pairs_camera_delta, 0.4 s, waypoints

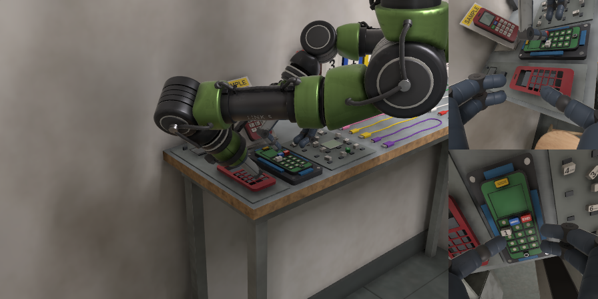R 140 -3 1159, 3 91 42, 90 -21 39, 40, tips 0 -29 129, 12 28 130, -12 28 130. L 25 4 1052, 20 11 97, 69 68 -22, 40, tips 0 29 130, 12 -28 131, -12 -28 131. Base. Camera 534, -3 -90 -42

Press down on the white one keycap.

R: position x=+3 y=+16 z=+8 grip=+1 thumb thumb_x=+0 thumb_y=+0 thumb_z=+0 index index_x=+0 index_y=+0 index_z=+0 middle middle_x=+0 middle_y=+0 middle_z=+0 | L: position x=+0 y=+0 z=+0 thumb thumb_x=+0 thumb_y=+0 thumb_z=+0 index index_x=+0 index_y=+0 index_z=+0 middle middle_x=+0 middle_y=+0 middle_z=+0 | base forward=+0 left=+0 turn_left=+0.0
